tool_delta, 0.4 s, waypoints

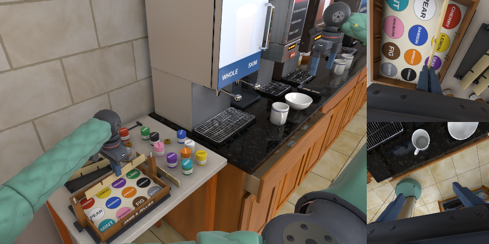R 560 388 1011, 0 100 0, 82 0 58, 110. L -249 635 681, 0 100 1, -76 0 65, 3. Base. Camera 717, -1 53 85, 100 2 0

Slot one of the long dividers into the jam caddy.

R501500500500500500500 L527489503500501508497 B500500500
